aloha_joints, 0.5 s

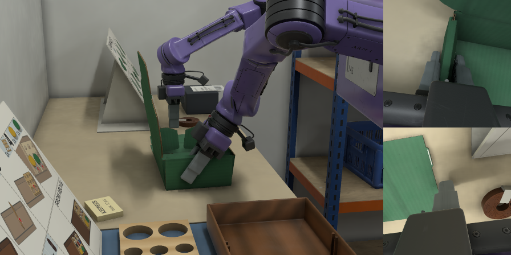R joints 106 56 54 87 -57 -80 41, 542 -361 32, 0 0 -100, 15 -99 0, 0. L joints 109 12 51 108 -101 -74 139, 514 38 35, 58 9 -81, 15 -99 0, 23. Torso joints 735. Base. Camera 546 1136 484, -4 -95 -30, -100 4 0
[1.894, 0.211, 0.894, 1.888, -1.761, -1.295, 2.421, 0.24, 1.844, 0.979, 0.939, 1.523, -0.992, -1.390, 0.709, 0.00, 0.735, 0.000, 0.000, 0.000]

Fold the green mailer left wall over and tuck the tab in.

[1.867, 0.217, 0.884, 1.878, -1.793, -1.289, 2.425, 0.20, 1.837, 0.971, 0.940, 1.512, -0.989, -1.388, 0.705, 0.00, 0.735, 0.000, 0.000, 0.000]
